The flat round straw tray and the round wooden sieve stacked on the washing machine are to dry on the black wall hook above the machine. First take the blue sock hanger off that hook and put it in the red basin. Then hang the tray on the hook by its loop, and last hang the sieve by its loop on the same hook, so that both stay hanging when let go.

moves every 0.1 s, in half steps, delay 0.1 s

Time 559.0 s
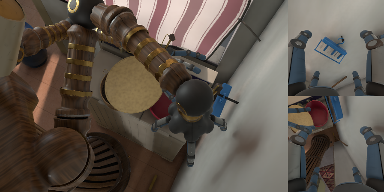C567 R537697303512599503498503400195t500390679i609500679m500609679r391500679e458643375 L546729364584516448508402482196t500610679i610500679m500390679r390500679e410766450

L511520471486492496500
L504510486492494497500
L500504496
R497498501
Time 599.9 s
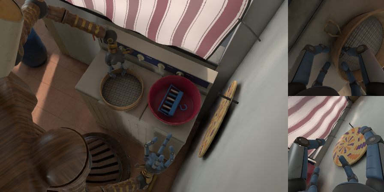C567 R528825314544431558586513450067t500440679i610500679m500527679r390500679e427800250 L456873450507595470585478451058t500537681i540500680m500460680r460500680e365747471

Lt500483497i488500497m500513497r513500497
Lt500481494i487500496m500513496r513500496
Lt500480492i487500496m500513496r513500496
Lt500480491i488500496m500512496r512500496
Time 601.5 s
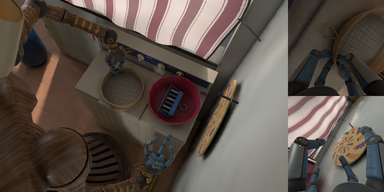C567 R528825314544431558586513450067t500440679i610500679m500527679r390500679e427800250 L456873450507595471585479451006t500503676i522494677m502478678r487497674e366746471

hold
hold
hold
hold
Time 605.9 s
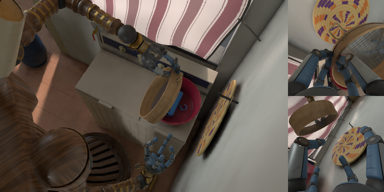C567 R528825314544431557586514450067t500440679i610500679m500527679r390500679e427800250 L535763388575553460473469409006t500502675i520498677m506477678r487496674e398733475

L564440458508512468500
L563438459508512468500
L562442461507512469500
L559444462506512471500
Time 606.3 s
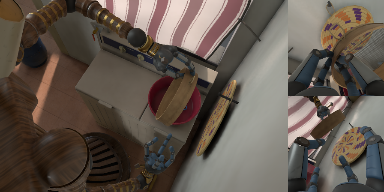C567 R528825314544431557586514450067t500440679i610500679m500527679r390500679e427800250 L552748378582534455457486411006t500502675i520498677m506477678r487496674e411735470

L549450467507510474500
L538460474505508480500
L522472483502504485500
L513482491501502491500
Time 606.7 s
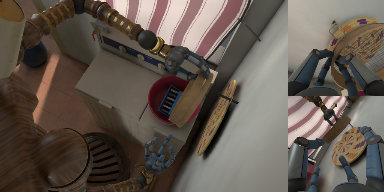C567 R529825314544431557586514450067t500440679i610500679m500527679r390500679e427800250 L564737370584522449448499414006t500502675i520498677m506477678r487496674e421732467

L503490495500502496500
hold
hold
hold
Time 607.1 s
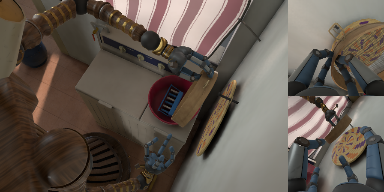C567 R528825314544431557586514450067t500440679i610500679m500527679r390500679e426800250 L566735369584518448447502415006t500502675i520498677m506477678r487496674e423732466

hold
L496498502
hold
hold
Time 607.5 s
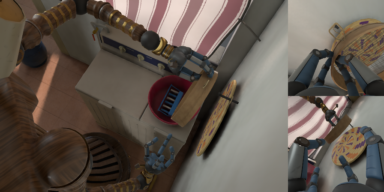C567 R528825314544431557586514450067t500440679i610500679m500527679r390500679e426800250 L566735369584518449447502415006t500502675i520498677m506477678r487496674e423732466

hold
L499498494
L502498489
L508500484
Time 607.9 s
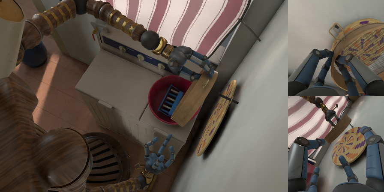C567 R528825314544431557586514450067t500440679i610500679m500527679r390500679e427800250 L566735369584518449447502415006t500502675i520498677m506477678r487496674e423733466

L511500479
L513500475
L515500476
L517500480
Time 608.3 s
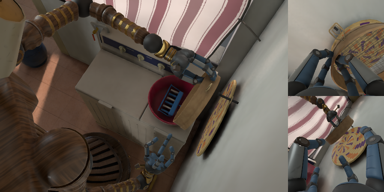C567 R529825314544431557586514450067t500440679i610500679m500527679r390500679e426800250 L569736365584518448447502415006t500502675i520498677m506477678r487496674e427734463

L518498483
L518496486
L519496488
L519496488
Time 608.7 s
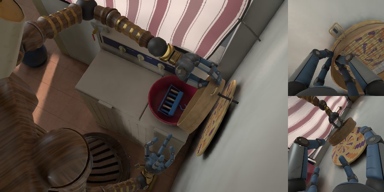C567 R529825314544431557586514450067t500440679i610500679m500527679r390500679e426800250 L574736361584519448447502415006t500502675i520498677m506477678r487496674e432735459

L518498486e525490487
L519498488e523494486
L517498487498498499500e519502484
L516500489496496500500e515518479
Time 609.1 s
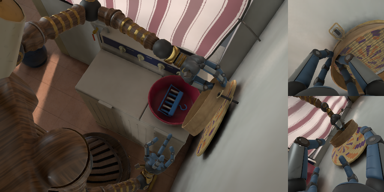C567 R529825314544431557586514450067t500440679i610500679m500527679r390500679e427800250 L579736358584518448447502415006t500502675i520498677m506477678r487496674e437734456

L511502490496494500500e509534475
L504508493498492499500e503538476
L499512497498494499500e497534482
L496514500498496499500
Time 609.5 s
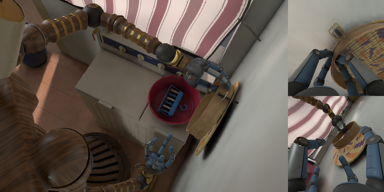C567 R529825314544431557586514450067t500440679i610500679m500527679r390500679e426800250 L583737356586517451451501413006t500502675i520498677m506477678r487496674e439740451

L494512501498496499500
L494510499
L496506500
hold
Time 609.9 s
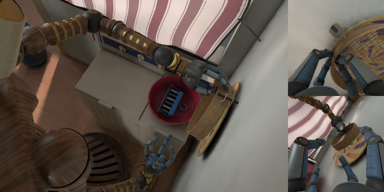C567 R529825314544431557586514450067t500440679i610500679m500527679r390500679e426800250 L583740356587516453453500412006t500502675i520498677m506477678r487496674e438746449

hold
hold
hold
Lt500489493i493504497m496509496r510503495
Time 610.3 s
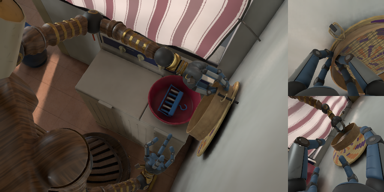C567 R529825314544431557586514450067t500440679i610500679m500527679r390500679e427800250 L583741356587516453453500412006t500502675i520498677m506477678r487496674e438746449

Lt500497498i498501499m498503499r502500499
Lt500501500i501500500m500499500r498499500
Lt500502500i501500500m499499500r497499500
Lt500503499i502501499m499498499r497500499
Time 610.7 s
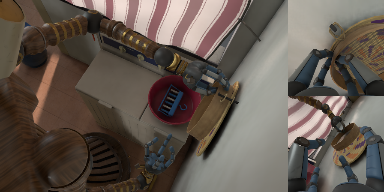C567 R529825314544431557586514450067t500440679i610500679m500527679r390500679e427800250 L583741356587516453453500412007t500502676i521497678m507476678r486495675e438746449

Lt500503500i502501500m498498500r497500500
Lt500511501i507501500m497493500r493501501
Lt500525503i513502501m495485501r485503503
Lt500530502i518502501m494480500r479504503
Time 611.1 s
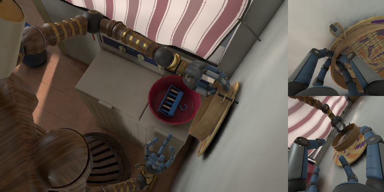C567 R529825314544431557586514450067t500440679i610500679m500527679r390500679e427800250 L583741356587516453453500412015t500507675i524498678m506473678r482495675e438746449

Lt500526502i520501501m496481501r477503503
Lt500519501i520501501m498482500r478502502
Lt500516501i519500500m499483500r480501501
Lt500514500i516500500m500486500r484501500
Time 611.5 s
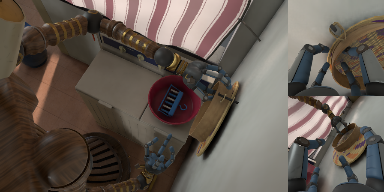C567 R529825314544431557586514450067t500440679i610500679m500527679r390500679e427800250 L583741356587516453453500412070t500540678i546500679m501451679r457499678e438746449

Li509500500m500492500r491501500
Lt500505500i502500500m500498500r497501500
Li498500500m500502500r502500500
Li496500500m500504500
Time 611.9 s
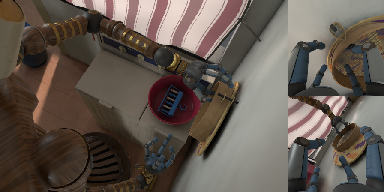C567 R529825314544431557586514450067t500440679i610500679m500527679r390500679e427800250 L583741356587516453453500412095t500554678i560500679m500439679r443500678e438746449

Li496500500m500505500
Lm500505500
hold
hold
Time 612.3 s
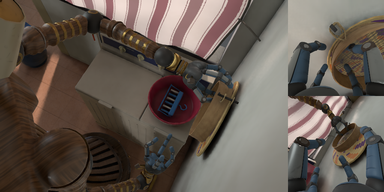C567 R529825314544431557586514450067t500440679i610500679m500527679r390500679e427800250 L583741356587516453453500412092t500555679i556500679m500444679r445500678e438746449

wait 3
L496498500
L493498500
L489498503
L481498507
L474498512
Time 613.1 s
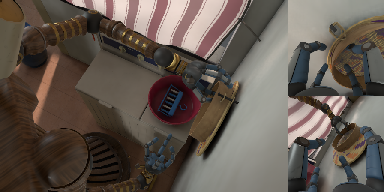C567 R529825314544431557586514450067t500440679i610500679m500527679r390500679e427800250 L582741357587516453453500412090t500555679i555500679m500445679r445500678e437746449

L467498515
L463498517
L462498519
L461496518
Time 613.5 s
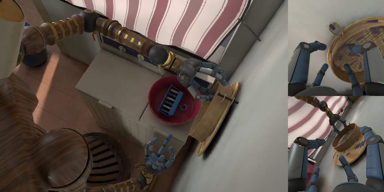C567 R529825314544431557586514450067t500440679i610500679m500527679r390500679e427800250 L576741360587516454453500412090t500555679i555500679m500445679r445500678e431748452

L454494521
L446490525
L436486531
L429482534e440484540
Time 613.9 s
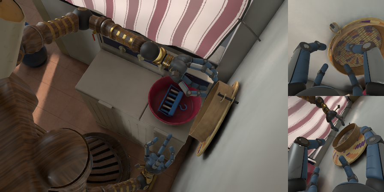C567 R529825314544431557586514450067t500440679i610500679m500527679r390500679e427800250 L568740364587516454453500412090t500555679i555500679m500445679r445500678e422749457

L432484533e442480539
L442484530e448482534
L458490518e465484523
L475492510
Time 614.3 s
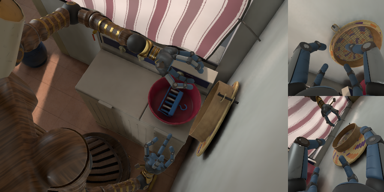C567 R528825314544431558586513450067t500440679i610500679m500527679r390500679e427800250 L552736372587516454453500412090t500555679i555500679m500445679r445500678e409748464

L488496504
L496498500
hold
hold
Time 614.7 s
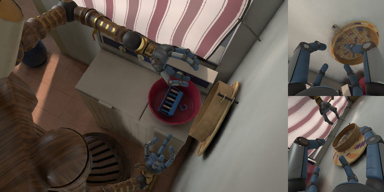C567 R528825314544431558586514450067t500440679i610500679m500527679r390500679e427800250 L549736374587516454453500412090t500555679i555500679m500445679r445500678e406746466

hold
hold
hold
hold
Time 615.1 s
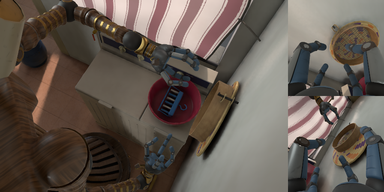C567 R528825314544431557586514450067t500440679i610500679m500527679r390500679e427800250 L549736373587516453453500412090t500555679i555500679m500445679r445500678e406746466

hold
hold
L497498498
hold
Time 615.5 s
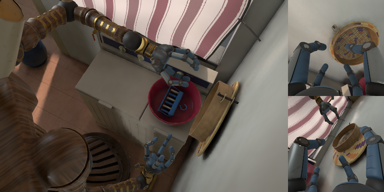C567 R528825314544431558586514450067t500440679i610500679m500527679r390500679e427800250 L549736373587516453453500412090t500555679i555500679m500445679r445500678e406746466

done
